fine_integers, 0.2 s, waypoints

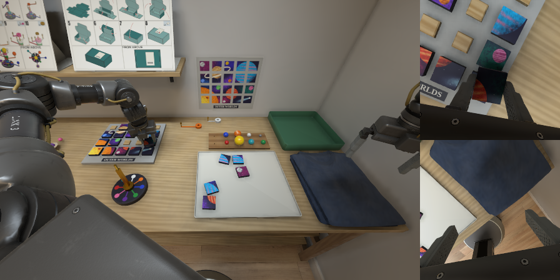R 589 -232 271, 0 0 -100, 0 -100 0, 110. L 476 581 76, 18 16 -97, 67 -74 0, 45. Base. Head 29 43. Camera 123 40 609, 64 35 -68, 48 -88 0
58894,-23245,27092,-31414,8,10,11000,47603,58145,7612,-28304,-10995,-3437,4485,0,0,0,4984,7511

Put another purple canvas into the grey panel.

58893,-23215,27062,-31417,6,12,11000,47535,63739,6384,-29097,-9163,-3528,4248,0,1,-1,4979,7512
